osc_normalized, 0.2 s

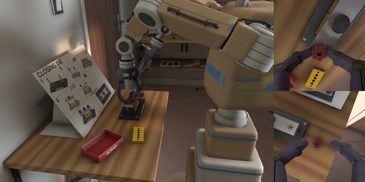R 417 -160 915, 47 18 -87, 35 -94 0, 40, tips 0 -28 146, 0 28 146. L 430 51 868, 0 1 -100, -82 -57 0, 23, tips 0 20 145, 0 -20 146. Base. Camera 211 862 1301, 20 -88 -43, -98 -20 -4

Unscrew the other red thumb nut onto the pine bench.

[0.000, 0.000, 0.000, 0.000, 0.000, 0.000, 0.37, 0.000, 0.000, 0.000, 0.000, 0.000, 0.000, 0.007, -0.002, 0.004, 0.002, -0.001, 0.622, 0.87, 0.000, 0.002, 0.007, 0.000, -0.010, 0.008, 0.000, 0.000, 0.000]
